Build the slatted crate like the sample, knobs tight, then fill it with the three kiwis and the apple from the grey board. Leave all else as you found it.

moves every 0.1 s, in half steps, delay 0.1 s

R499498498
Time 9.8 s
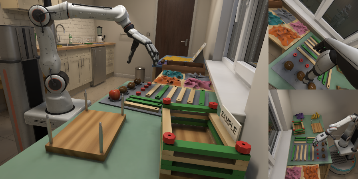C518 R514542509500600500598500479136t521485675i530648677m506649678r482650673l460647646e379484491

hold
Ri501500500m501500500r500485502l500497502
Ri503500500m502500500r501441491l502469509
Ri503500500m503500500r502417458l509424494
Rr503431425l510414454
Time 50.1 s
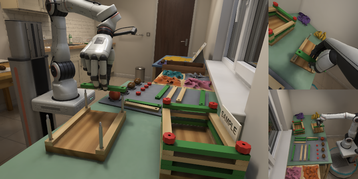C518 R472550412500600501479501402020t521546676i533587677m509587677r485561579l469560572e393469509

R501518504
R500518503
R498520501
R498522501499500498500
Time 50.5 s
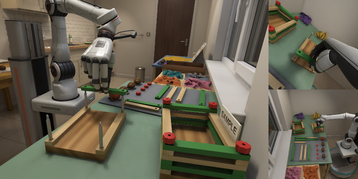C518 R472553413500600500481500402020t521546676i533587677m509587677r485561579l469560572e393469509

R500522500
R500526500
R500540500
R500552500t503534487
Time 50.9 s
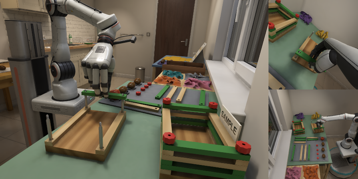C518 R472559413500600500481500402020t521546676i533587677m509587677r485561579l469560572e394469509

R498554501
R498550501
R498536501
R500522500
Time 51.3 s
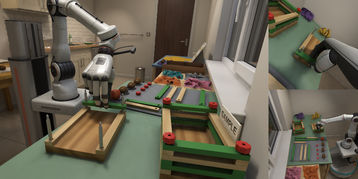C518 R472570413500600500481500402020t521546676i533587677m509587677r485561579l469560572e397470507

R500510500
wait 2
Rt501518495i499491498m499491497
Rt500499500i500499500m500499500
Ri500501500m500501500
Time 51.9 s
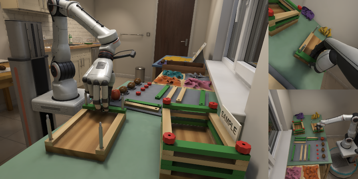C518 R472573413500600499481499402020t521545676i534587678m509587678r485561579l469560572e398470506

Rt500499500i500502500m500502500
Rt500499500i500502500m500502500
Ri500502500m500502500
hold
hold
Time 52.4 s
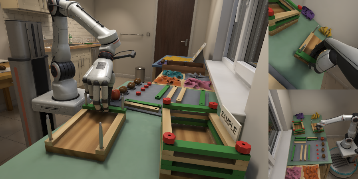C518 R472573413500600500481500402026t521543676i534590678m509590678r485561579l469560572e398470506

R498488501i500499500
R501470502
R507446508500502500500t500499500i500499500m500501500r501499502l499499502
R515426514501504502500i500501500r501499505l500497507
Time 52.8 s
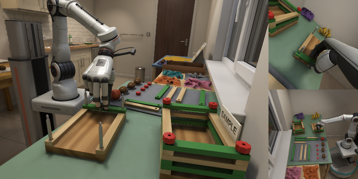C518 R472569413501600499481500402026t521543676i534590678m509591678r485561580l469560572e397470507

R526416520503506500500r501495507l500498505
R536416529503508500500t500499500i500502500r500498509l502498507
R550442542501506502500r499500506l501500504
R567480553501506502500r499501505l501500502
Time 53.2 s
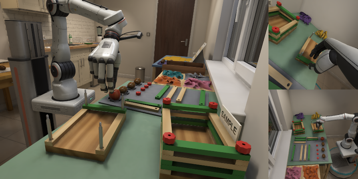C518 R479552419501600500476500403029t521542676i534591678m509591678r486557589l469556580e396469508

R575516559501508502500l500500502
R574534558500508500500r500500502
R572542559502506499500r500499502
R571544557503506500500l501499501
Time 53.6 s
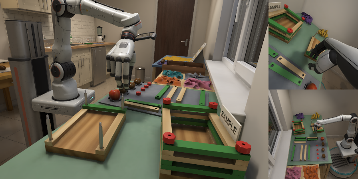C518 R494555431500600499471499404029t521541676i534592678m509591678r486558592l469556583e404470505

R570544556502506499500l501499501
R570546556502506499500l501499501
R559544550502506499500
R548542540503504497500
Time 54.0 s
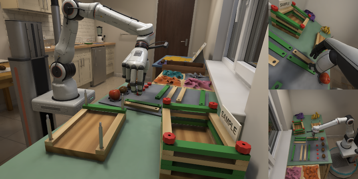C518 R510565443499600499466499406029t521541676i534592678m509591678r486557594l470555584e418474502

R535536528503502497500
R519526516
R507518508
hold
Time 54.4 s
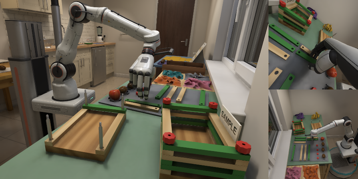C518 R517572448500600500464500407029t521541676i534592678m509591678r486557594l470555584e427477502

hold
hold
hold
hold
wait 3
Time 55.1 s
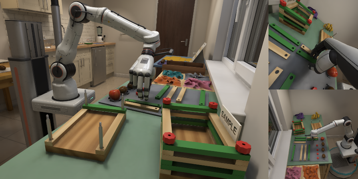C518 R517573449500600500464500407029t521541676i534592678m509591678r486557594l470555584e427477502

hold
R497510500
R496520501498500501500
R496520501
R498512501
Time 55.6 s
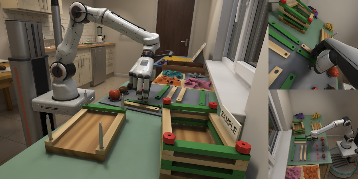C518 R516576449500600500465500407029t521541676i534592678m509591678r486557594l470555584e428477502

R500506503
R501504507
R504504520m499501500
R508502530
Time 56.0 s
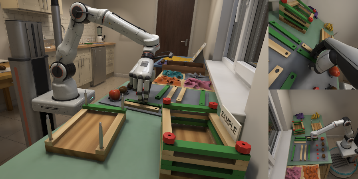C518 R517576450500600499464499407029t521541676i534592678m509592678r486557594l470555584e428477502

R507496523
R501492504
R491492481
R484496466
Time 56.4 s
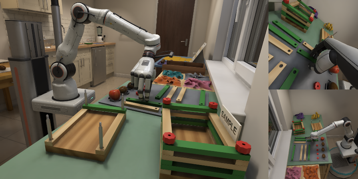C518 R518576453500600499465499407029t521541676i534592678m508592678r486557594l470555584e429478503

R488508474
R495516491m501500500
R498520501
R498516501
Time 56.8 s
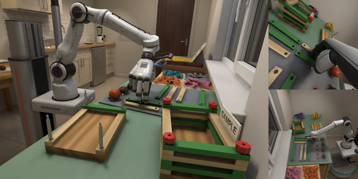C518 R516578448500600500464500407030t521541676i534592678m509592678r486557594l470555584e428477502

R497510500
hold
hold
Rt500503500i500496500m500495500
hold
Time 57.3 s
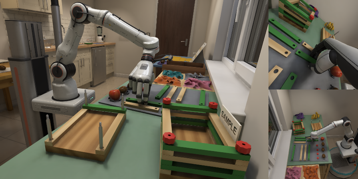C518 R516580448500600500465500406029t521541676i534592678m509592678r486557594l470555584e429478502

Ri500496500m500495500
Rt500504500i500496500m500495500
Rt500499500i500495500m499500500
Rt501500500i499500500m500499500
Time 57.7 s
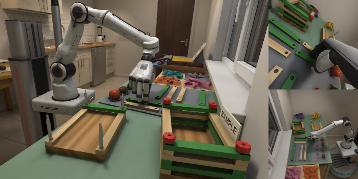C518 R516580449500600500465500406024t521542676i534588678m509587678r486557594l470555584e429478502

Rt502514496i499495498m499493497r500501498l500501499
Rt503529491i498489496m499486494r500500496l501501496
Rt504538486i498483494m499483492r500500496
Rm499483492r500500496l501501496
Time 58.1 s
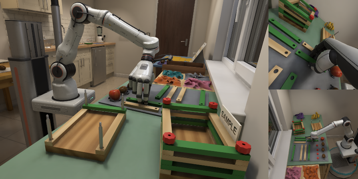C518 R516580449500600500465500407020t521544676i533586678m509586678r486557591l470556582e429478502

R497490497i497482494m499482492r500500496l501501497
R496472495r500501496l501501497
R492444488r500501496l500501497
R484420479500498500500
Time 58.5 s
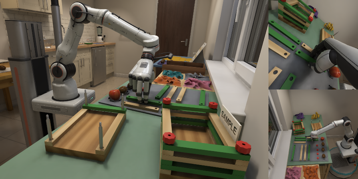C518 R516576448500600500465500407020t521545676i533586678m509586678r486557586l470557577e428477502

R478406469i497482493r500501496l500501497
R474406461502496499500
R469414452r500501496l500501497
R460426439500496500500
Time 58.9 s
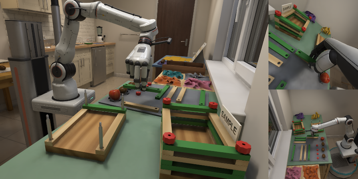C518 R511557441501600500467501406019t521545676i533586678m509585678r486558582l469559574e420474502

R456448427498496501500r499502498
R450468419498496501500
R447484414
R444494414499498498500
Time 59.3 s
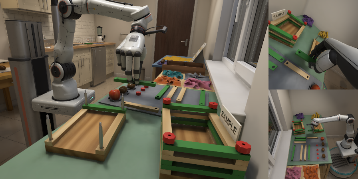C518 R501547424500600501470501405019t521545676i533586678m509585678r486560580l469559572e414472500

R444498411497496500500
R444500411497496500500
R445500412497496500500
R444498411
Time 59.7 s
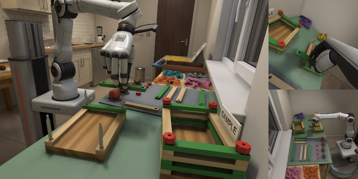C518 R489547405500600501473501404019t521545676i533586678m509585678r486560580l469559572e410472498

R445498412497498500500
R445498412497496500500
R445500412497496500500
R444500411497496500500
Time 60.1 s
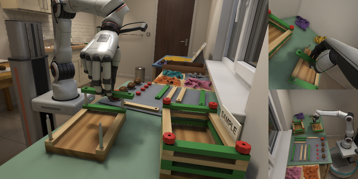C518 R477546386500600502475502403019t521545676i533586678m509585678r486560580l469559572e409473493

R445500412
R447500414497498500500t503536487r500501499
R452502420497496500500
R458506430
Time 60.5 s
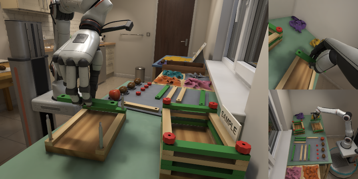C518 R466547366500600502478502402019t521545676i533586678m509586678r486561580l469559572e410475485

R470510450
R482514470496500498500
R491510487
hold
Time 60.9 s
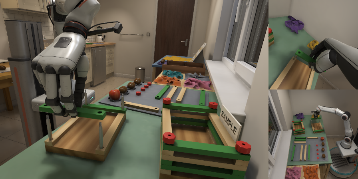C518 R460549356501600501479501402019t521545676i533586678m509586678r486561579l469559572e410477479

hold
R501498502498500501500
hold
R500500503
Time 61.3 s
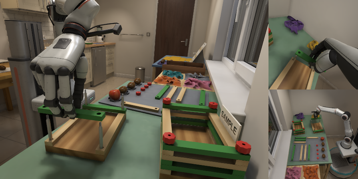C518 R459550356500600500479500402019t521545676i533586678m509586678r486561579l469559572e410477479

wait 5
R500498503
hold
hold
R500498503
hold
hold
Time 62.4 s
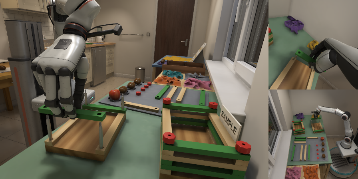C518 R460550356500600500479500402019t521545676i533586678m509586678r486561579l469559572e410477479

R501504504
R502510506498500501500
R502516506t502536486
R500518503
R498520501
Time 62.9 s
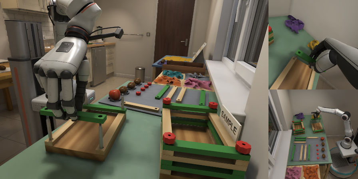C518 R460552357500600500479500402019t521545676i533586678m509586678r486561579l469559572e410477479

R498520501
R500520503
R500524503
R500538503
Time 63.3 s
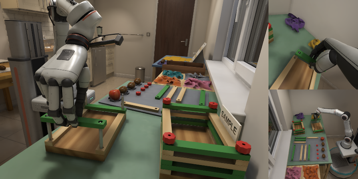C518 R460557357500600500479500402019t520545676i533586678m509586678r486561579l469559572e410477479

R500554503
R500554503
R498548501
R500536503
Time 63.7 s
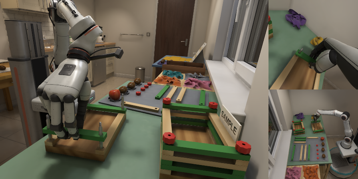C518 R460567357500600500479500402019t520545676i533586678m509586678r486561579l469559572e411478477

R500522503
R500508503
hold
hold
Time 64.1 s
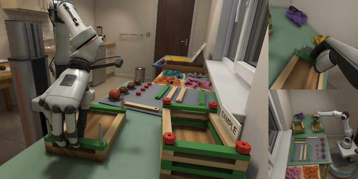C518 R460573357500600500479500402019t520545676i533586678m509586678r486561579l469559572e412478476

Rt501518494i499491497m500491496
Rt500499500i500499500m500499500
Ri500501500m500501500
Rt500499500i500501500m500501500
Rt500499500i500502500m500502500
